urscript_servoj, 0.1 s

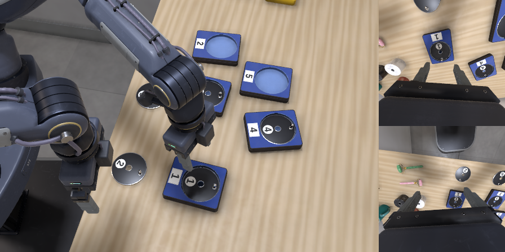R joints -2 12 13 105 -23 70 24, 401 -194 238, 0 0 -100, 0 100 0, 110. L joints -23 65 23 52 -40 72 15, 582 -104 157, 12 -8 -99, 54 84 0, 60. Torso joints 527. Camera 589 -470 887, -3 51 -86, 100 1 -2
servoj([-0.0343, 0.2125, 0.2209, 1.8332, -0.4100, 1.2216, 0.4185]) # right
rq_move(0) # right
servoj([-0.3954, 1.1376, 0.4049, 0.9137, -0.6961, 1.2604, 0.2615]) # left
rq_move(116) # left
set_torso([0.527])

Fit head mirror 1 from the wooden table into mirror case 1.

servoj([-0.3941, 1.1302, 0.4061, 0.9180, -0.6928, 1.2673, 0.2603]) # left
